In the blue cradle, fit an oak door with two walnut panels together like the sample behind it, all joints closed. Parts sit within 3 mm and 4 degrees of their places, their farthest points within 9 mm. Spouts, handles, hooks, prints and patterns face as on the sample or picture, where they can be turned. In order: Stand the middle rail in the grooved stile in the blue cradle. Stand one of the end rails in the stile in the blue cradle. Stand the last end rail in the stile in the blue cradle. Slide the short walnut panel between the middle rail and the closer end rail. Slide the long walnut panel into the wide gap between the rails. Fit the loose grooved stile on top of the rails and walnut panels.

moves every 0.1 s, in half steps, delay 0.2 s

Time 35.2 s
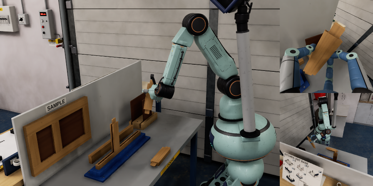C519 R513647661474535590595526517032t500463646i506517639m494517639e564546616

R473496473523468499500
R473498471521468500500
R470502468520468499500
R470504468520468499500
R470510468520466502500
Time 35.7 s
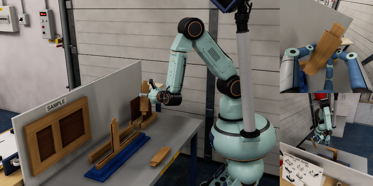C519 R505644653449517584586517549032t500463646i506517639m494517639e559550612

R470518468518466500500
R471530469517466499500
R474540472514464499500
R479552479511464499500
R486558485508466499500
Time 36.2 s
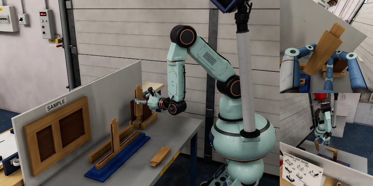C519 R496648644425504566566505575032t500463646i506517639m494517639e549559609

R492550491503474500500
R498534496500482500500
R500518500
R502506501
hold
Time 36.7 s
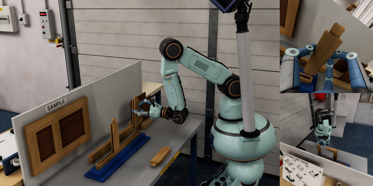C519 R492661639410501544544500590032t500463646i506517639m494517639e536574614

hold
R500504503500498500500
R500508506503498500500
R500512506
R500514503
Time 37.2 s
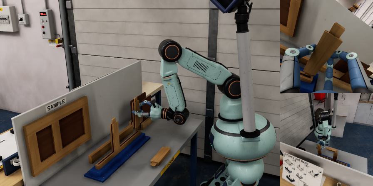C519 R492662639409501542542500591032t500463646i506517639m494517639e535576615

R500516500
R500516500
R500516500
R500522500
R499528502
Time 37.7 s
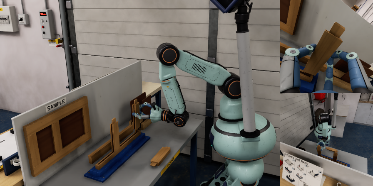C519 R492665640409500542542499591032t500463646i506517639m494517639e532580616

R499530502
R500532500
R500532500
R500534500
R499532502
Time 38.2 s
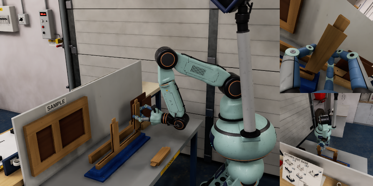C519 R493669640409499542542500591032t500464646i508517640m498517638e530585615

R499530502
R499526502
R500520500
R500516500
hold
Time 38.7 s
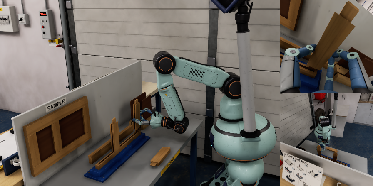C519 R492674640409499542542500591032t500464646i508517640m498517638e527591615

hold
R499510502500500494500
R500506500499500492500
R500498500499500492500
R500492500498500493500
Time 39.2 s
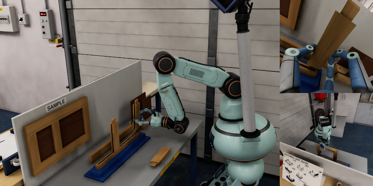C519 R493674640409500542542500591032t500464646i508517640m498517638e528591615

R500488500
R500486500
R500492500
hold
hold
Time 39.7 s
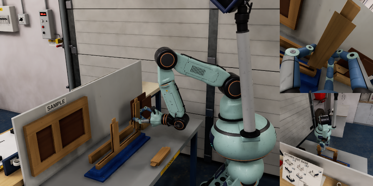C519 R493672640409504542542500591032t500464646i508517640m497517638e530585615

R500502500498500499500
R500506500497502497500
R500510500
R500514500
R500516500
R500514500
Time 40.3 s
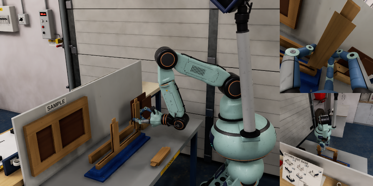C519 R493673640410506542543500591032t500464646i508517640m497517638e530585615

R500516500
R500522500498500499500
R500526500
R500528500
R500528500
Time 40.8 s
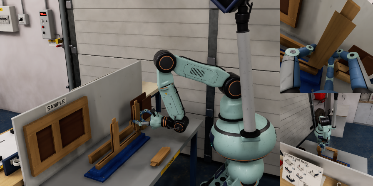C519 R492676640410505543543501590032t500464646i508517640m498517638e528589615

R502528501
R500528500
R500530500
R500530500
R500524500
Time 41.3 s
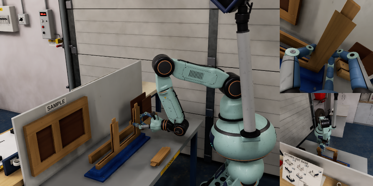C519 R492681640410504543543501590033t500464646i509517640m498517638e526594615

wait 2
R500516500
hold
Rt500529489i483485488m511485489
R500510500t500510497i494493497m503494497
R502504501t500499500i501500500m499500500
R502496501t500497500i502501500m497501500
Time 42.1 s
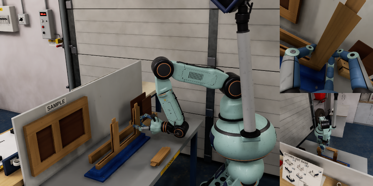C519 R492683640410504542543502590033t500464646i509517640m498517638e525597615

R500490500t500496500i504502500m496502500
Rt500491500i517506504m479506505
R500496500t500491500i524504505m472506507
Rt500498501i519501505m476503507
Ri512500502m484500503
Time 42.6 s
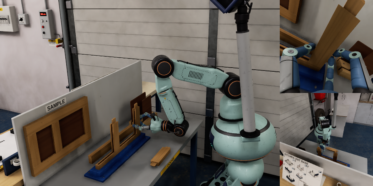C519 R493682640410506542543501590044t500457646i516520641m491520640e526595615

R500498500t500505500i505500501
R500496500t500503500m495499501
R500494500i502500501
R500494500t500499500i503501500m497500500
Rm498500500
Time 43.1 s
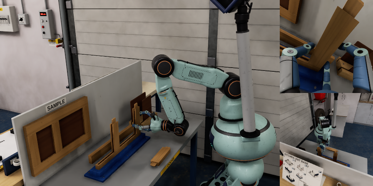C519 R492682640410506542543501590069t500457646i536522646m465522646e526594615

hold
R500500500
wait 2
R508500497
R516500490
R527498484494504500500
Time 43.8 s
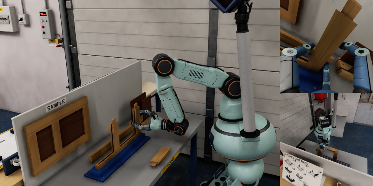C519 R492681640410506542543501590073t500456646i539523646m462522647e527593615

R533498478487506502500
R531500471480510504500
R525502469475514504500
R518502468471518509500
R511502470471518512500
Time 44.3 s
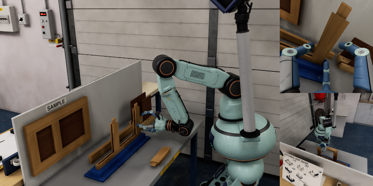C519 R499680635411509546546509588073t500456646i539523646m462522647e528593606

R508504470470518513500
R505504470470520513500t500497500i502501500m497502500
R504504471471520515500
R503502473471518517500
R503502476471518517500
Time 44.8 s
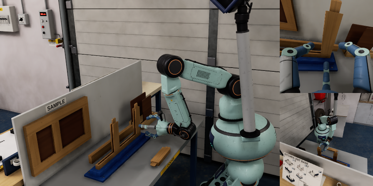C519 R503681627419514557557538573074t500455646i539523646m461522647e534588591

R503504476473518516500
R503504479473520516500
R503502479473520516500
R500502479471520517500
R500502479471520517500
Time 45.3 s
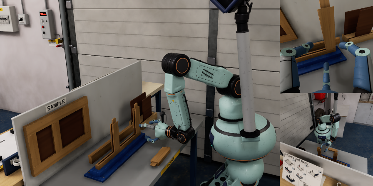C519 R504682621427518566560564548078t500453646i540524646m459524647e539585583

R500502479473520516500
R502502480474520517500
R500502482474520517500
R500500482473520516500
R502500483473520516500
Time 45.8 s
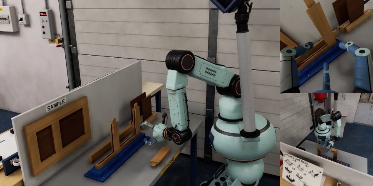C519 R505683615437526574554582517078t500453646i540524646m459524647e543581579

R499502483474522517500
R499502483474522517500
R499502483474522517500
R500500484474522517500
R499500483475522516500
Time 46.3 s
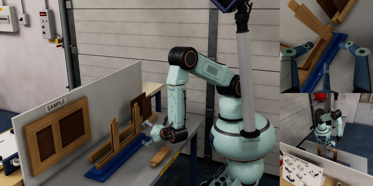C519 R505684610448536577540591486078t500453646i540524646m459524647e546577579

R499500483474524514500
R500502484474524514500
R500502484475524516500
R500500484475524516500
R500500484475524516500
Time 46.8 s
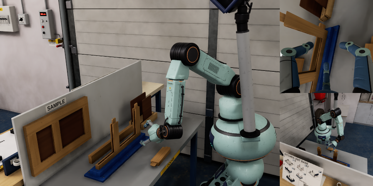C519 R506684606459547578520588457078t500453646i540524646m459524647e549573580

R498500485475524516500
R499502486477526514500
R500502484477526514500
R499500483477526514500
R500500484477526514500
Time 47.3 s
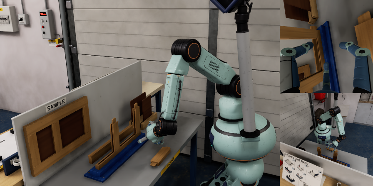C519 R506685601469559574494577436078t500453646i540524646m459524647e550569583

R499500486477526514500
R499502486478526513500
R499502486478528513500
R499500486478528513500
R500500484478530513500
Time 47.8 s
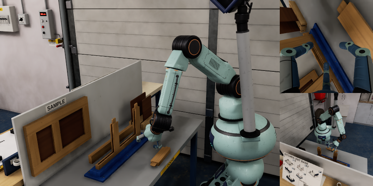C519 R506686597478571567467559426078t500453646i540524646m459524647e551566586

R500502484479530511500
R499502486479528511500
R499500486479530511500
R501502487479530511500
R500502484479530511500
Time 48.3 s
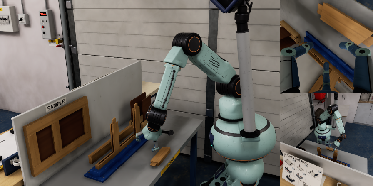C519 R507686592486581556441539429078t500453646i540524646m459524647e552563589

R500500484481530510500
R499502486481532510500
R499502486482532508500
R500502484482532508500
R500502484482532508500
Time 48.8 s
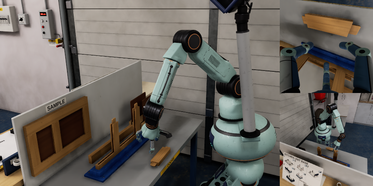C519 R507687588492590544419519445078t500453646i540524646m459524647e553561592

R502502486482532508500
R499502486483532507500
R499504486482532505500
R500504484482532505500
R502504486485534505500
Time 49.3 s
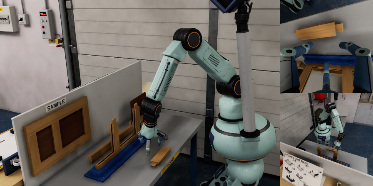C519 R507688583496595530404506471078t500453646i540524646m459524647e553559595

R502504486485534505500
R502504486485532505500
R501502490492520503500
R500500497497506500500
hold
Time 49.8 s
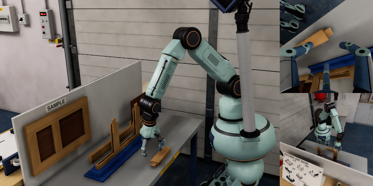C519 R508689579499599516400498502078t500453646i540524646m459524647e553558598

hold
R502502494493514502500
R503504487489530504500
R502506486487536502500
R502508486486536501500
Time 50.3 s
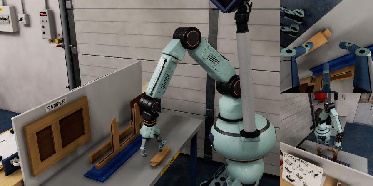C519 R508689578499599513400498509078t500453646i540524646m459524647e553558598

R504508490489532501500
R502508494490528502500
R503508497492522501500
R503506500496514499500
R502502501
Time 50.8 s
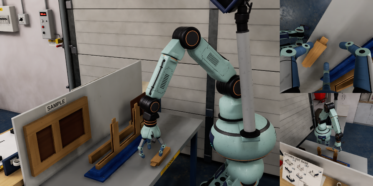C519 R509691574500600502408499540078t500453646i540524646m459524647e552558599

hold
hold
hold
R506508511
R516518525
R522532541
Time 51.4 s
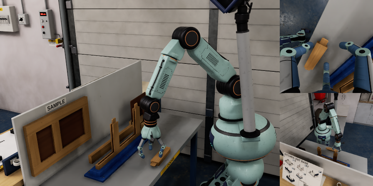C519 R509692574500600500411500546078t500453646i540524646m459524647e552559600

R526540549
R525544544t500507499i492495499m509495499
R521542534t500503500i498498500m503498500
R513534522t500510499i488493498m512493498
R505520510t500499501i502501501m498501501
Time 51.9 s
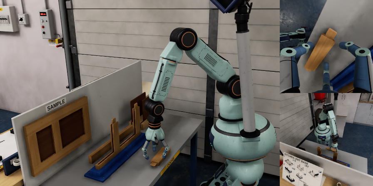C519 R515701584500600500411500546075t500454646i539523646m461523646e549561603

hold
Rt500496501
R500500500t500498500m498501500
Rt500512500i490494500m511494500
hold
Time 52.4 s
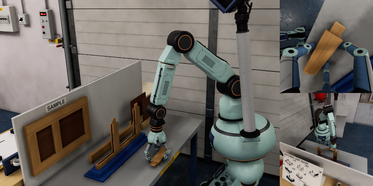C519 R516706587500600500411500546071t500456647i537522647m463522647e546563604

Rt500513500i489494500m511494500
Rt500508497i492495497m508494497
Rt500522492i476484489m524484488
Rt500535483i463476475m537476474
Rt500539480i464475472m537474471
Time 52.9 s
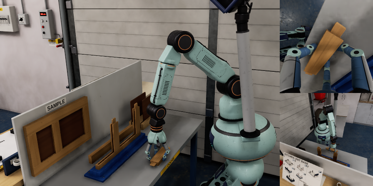C519 R516706587500600500411500546054t500463648i529519647m472519647e546563604

Ri474476478m526475477
Ri484477485m516477484
Rm515477485
hold
R500496500
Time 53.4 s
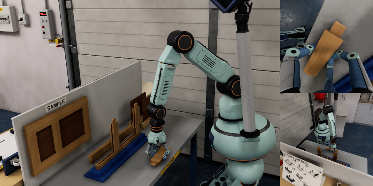C519 R516706587500600500411500546033t500463647i506518638m495518638e546563604

R500488500499502502500
R497476500496506505500
R494466500493510508500i485475484m514475484
R489460498489516512500
R484460494485520517500
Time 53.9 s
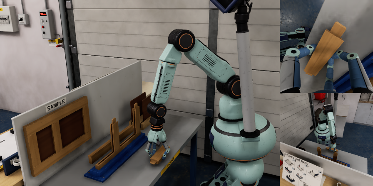C519 R516703587499600499412499547033t500464646i506518639m495518638e548561604

R478462491484522521500
R472466489484524524500
R468468488484524524500
R465468488484522524500
R464470487486522525500
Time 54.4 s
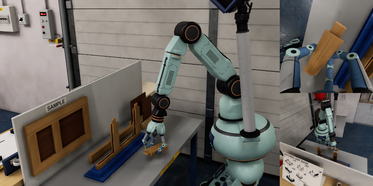C519 R510693585481597488423493564033t500464647i506518639m495518638e556553609

R459472486486522525500
R459472486489524525500
R456472483487524526500
R456472483489522528500i486474484m514474485
R455472482490522529500
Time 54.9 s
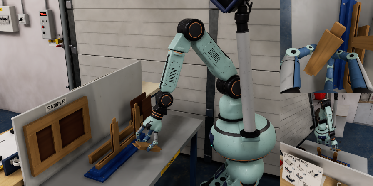C519 R499685581456588483442486580033t500464647i506518639m495518638e559551609

R453472480490522529500
R453474480490522529500
R453474480492522527500
R453476480493522529500
R452476479495522530500
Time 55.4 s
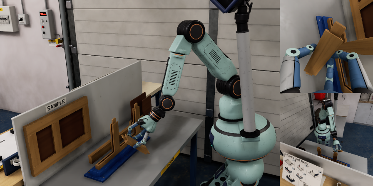C519 R486677576431571487465483592033t500463647i506517639m495518639e558552604

R453478480495522530500
R453478480495522530500i486474483m513473484
R453478480495522530500
R455480479495522530500
R456482480496522529500
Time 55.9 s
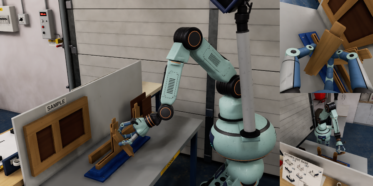C519 R472670571413549500490482598033t500463647i506517639m495517639e553559595

R458484481496522529500
R458486481496522529500
R459488483493524529500
R461490481493524529500
R464492484495522527500m512473485
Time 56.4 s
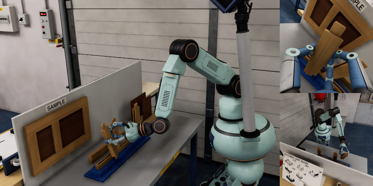C519 R459664567405525518515487598033t500463647i506517639m495517639e547572584

R468498485494520524500
R478502489496516520500
R487506494497512513500
R493504496498506509500
hold
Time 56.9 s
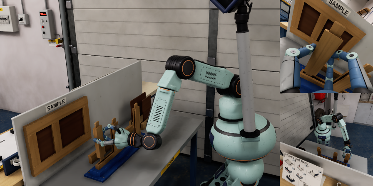C519 R450662563407504537537499593033t500463647i506517639m495517639e543588574

hold
hold
R500504500498502499500
R498508499
R498512499
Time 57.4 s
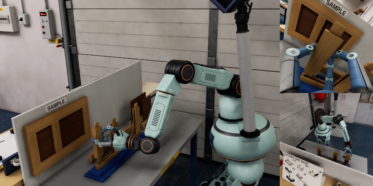C519 R449663562408501539539501592033t500463647i506517639m495517639e542591573

R499516502501502498500
R500516503i487474483m511473485
R502516501
R500516500
R500520500
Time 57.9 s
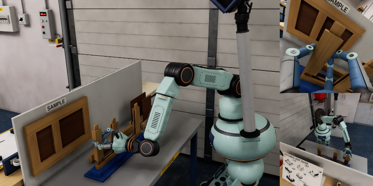C519 R449666563409502541541501591033t500463647i506517639m495517639e541594572

R500524500
R500530500t500540481i486474483m509473486
R500534500500500497500
R502534501
R502536501i482479483m513479485
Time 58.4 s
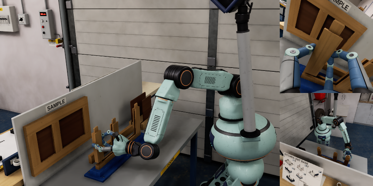C519 R449669562409501541541502591032t500462647i507516639m496516638e540597571

R500536500
R500534500
R502528501
hold
hold
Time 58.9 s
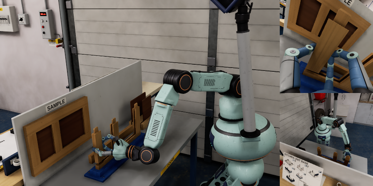C519 R449674562409501541541502591033t500462647i509516640m498516638e539601571

hold
R500510500t500522493i489489492m508490493
R500506500t500499500i499500500m501500500
R500502500t500498500i502501500m498501500
R502498501t500499500i501500500m499500500
Rt500499500i501501500m498500500
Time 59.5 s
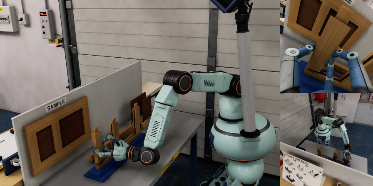C519 R449675562409502541541502591034t500461647i509516640m498517638e539602571

Rt500497500i505502501m495502501
Rt500489500i519508504m473509506
Ri522505505m469507507
Rt500497500i519503504m476504505
Rt500505500i512500502m487499502
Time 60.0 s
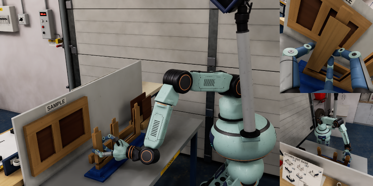C519 R449675563409502541541501591047t500455647i517520642m489520641e539601571

Rt500506500
Ri504500501m497499501
Rm498500501
hold
hold
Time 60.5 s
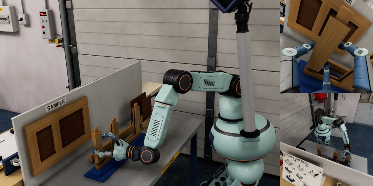C519 R449675563409502541541501591073t500455647i538522647m462523647e539601571

R510500495
R519496490
R532482488
R540464488500502500500t500501500i499499500m501499500
R537438495502504501500t500505499i494497499m506496499
R522416509502506501500t500501500i499500500m500499500
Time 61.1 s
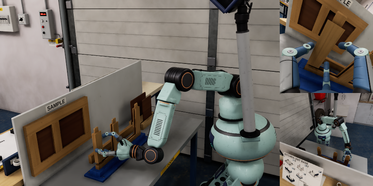C519 R454672561409502541541501591073t500455647i538522647m462523647e541598569

R506404521502506501500t500501500m499500500
R489406533502506501500t500499500i502501500m498501500
R472422547502506501500
R460446555503506500500
R458474551
